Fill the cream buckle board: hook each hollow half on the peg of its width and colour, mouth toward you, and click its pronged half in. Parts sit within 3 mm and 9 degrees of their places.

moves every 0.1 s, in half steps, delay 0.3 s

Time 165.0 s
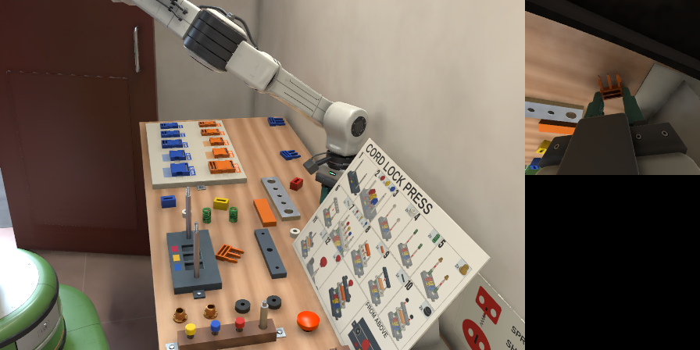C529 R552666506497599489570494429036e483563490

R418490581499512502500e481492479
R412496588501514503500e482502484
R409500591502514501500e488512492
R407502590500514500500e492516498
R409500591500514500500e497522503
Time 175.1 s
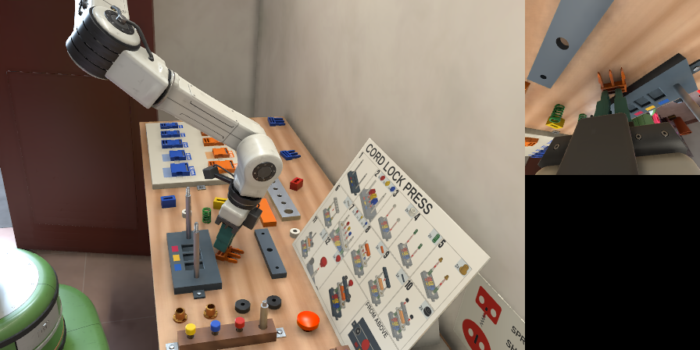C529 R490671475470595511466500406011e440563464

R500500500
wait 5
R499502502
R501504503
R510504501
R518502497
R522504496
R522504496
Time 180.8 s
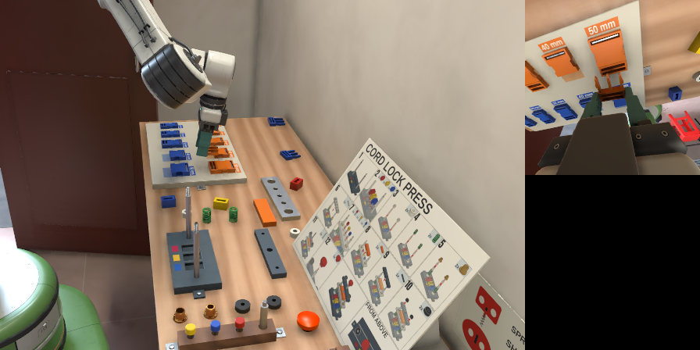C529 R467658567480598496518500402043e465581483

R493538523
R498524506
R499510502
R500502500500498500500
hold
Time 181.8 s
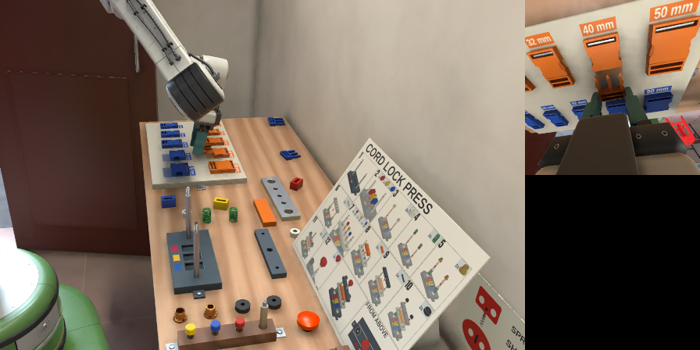C529 R462668582480598495527500404043e473594501

R532502510
R532502510
R529502509
R521502507
R504502501
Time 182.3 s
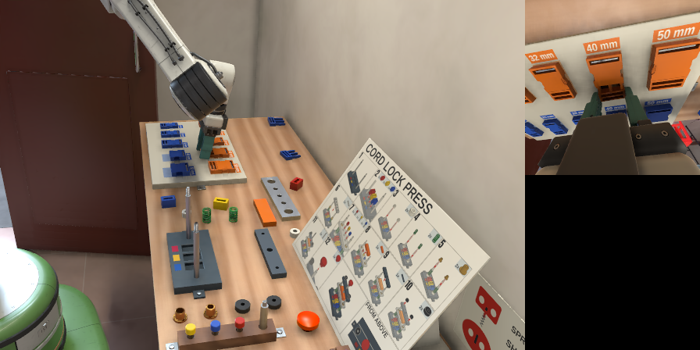C529 R468670583481598494528500404043e475594503

R496502499501498498500
R492502498
hold
hold
R498500499500498500510
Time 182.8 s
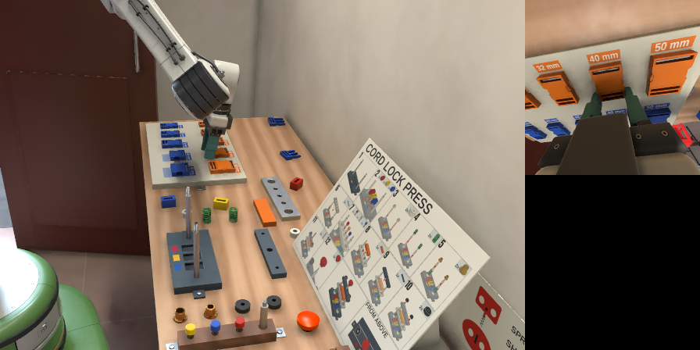C529 R470670584481598494528500404043e475594503

R500500500
R502500501
hold
hold
hold
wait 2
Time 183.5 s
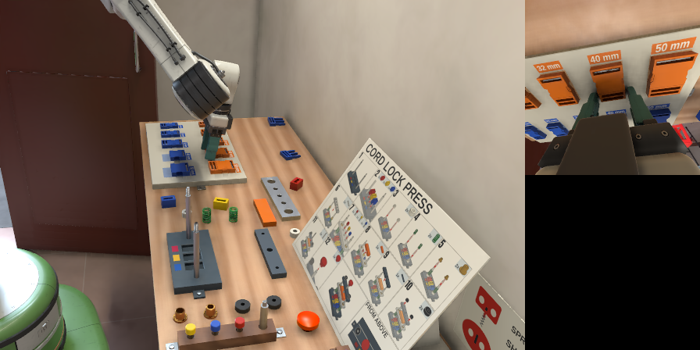C529 R470670584481598494529500404053e476594504

R502470501502500492500
R504444501505500485500
R506436502507500477500
R506448502508500473500
R504466501506500481500
R502486501502500492500
hold
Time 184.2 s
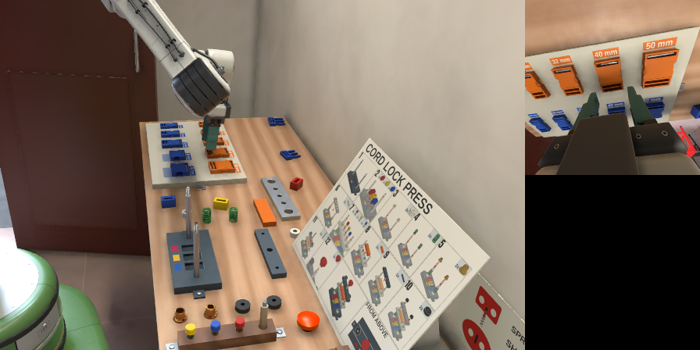C529 R471660584494600498529500404053e475591500

hold
hold
B499503502
B498511509
B495521518
B493531526
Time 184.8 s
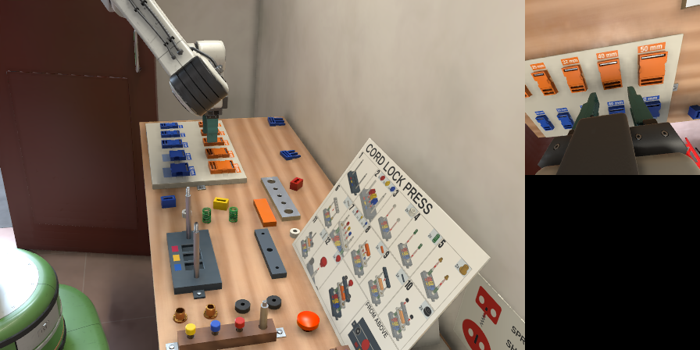C529 R471657584500600500529500404053e475590500

R497498501 B491539533
B489545537
B488547539
B488546540
B489543537
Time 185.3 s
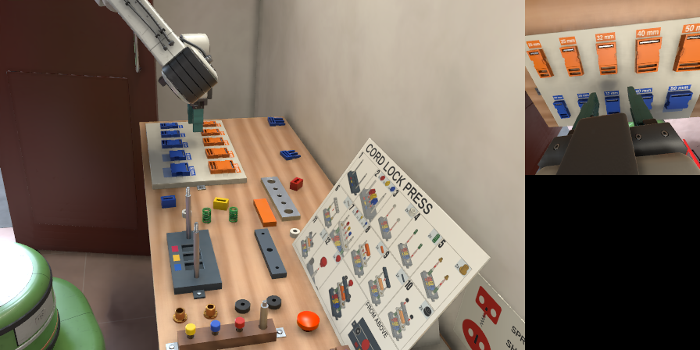C529 R453657608499600500538500407053e462591527

B491537531
B493529524
B496518516
B498508507
hold
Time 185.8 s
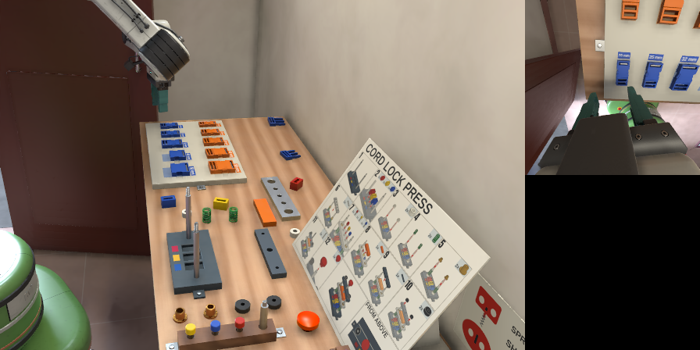C529 R421657638500600500550500413053e443591558

hold
hold
R527500506500504500518
R557502512500506500500
R591506518500510500500
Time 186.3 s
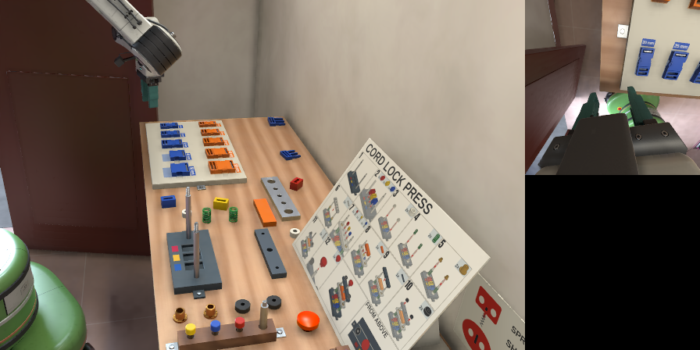C529 R417657642500600500552500414053e441591561

R612506523500512500500
R626506525500514500500
R628506525500514500500e524478524
R630506526500514500500e526478531
R630506526501514498500e526482537
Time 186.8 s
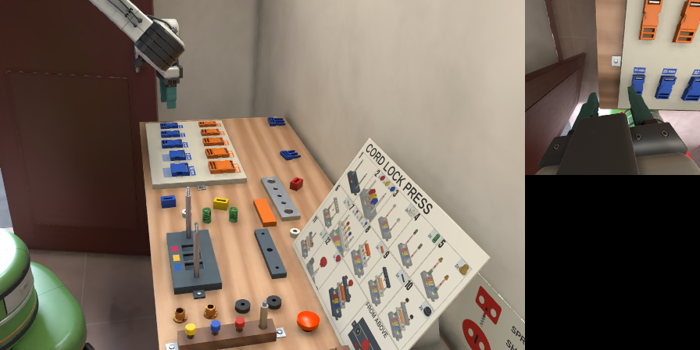C529 R438658646499600500545500411063e445587562

R630506526501514498500e526486546
R630506526501514498500e525486554
R630506526501514498500e525484562
R628506525501514498500e524484570
R630506526501514498500e522484582
